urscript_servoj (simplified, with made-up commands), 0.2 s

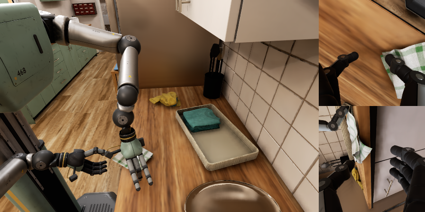R joints -4 24 -101 99 83 -11 -166, 267 -16 912, 91 23 -35, -35 -7 -94, 65, tips 0 -42 145, 23 41 147, 0 41 147, -23 41 147. L joints 75 8 -110 97 -50 -23 105, 423 -108 941, 13 -31 -94, -38 86 -33, 48, tips 0 34 145, 23 -101 130, 0 -32 147, -23 -100 131. Torso joints 917. Base. Camera 524 -529 1524, 0 84 -55, 100 -3 -4
right: servoj([-0.0744, 0.4192, -1.7599, 1.7327, 1.4545, -0.1888, -2.8995])
right: rq_move(123)
right: set_thumb([0.000, -0.042, 0.145])
right: set_index([0.023, 0.041, 0.147])
right: set_middle([0.000, 0.041, 0.147])
right: set_ring([-0.023, 0.041, 0.147])
left: servoj([1.3097, 0.1422, -1.9138, 1.6928, -0.8739, -0.4039, 1.8375])
left: rq_move(158)
left: set_thumb([0.000, 0.034, 0.145])
left: set_index([0.023, -0.101, 0.130])
left: set_middle([0.000, -0.032, 0.147])
left: set_ring([-0.023, -0.100, 0.131])
set_torso([0.917])
set_base([0.000, 0.000, 0.0000])

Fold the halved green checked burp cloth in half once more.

left: servoj([1.3151, 0.1481, -1.9078, 1.7043, -0.8803, -0.4038, 1.8426])
left: rq_move(151)
left: set_thumb([0.000, 0.037, 0.146])
left: set_index([0.023, -0.102, 0.129])
left: set_ring([-0.023, -0.103, 0.128])
set_base([0.000, 0.000, -0.0001])
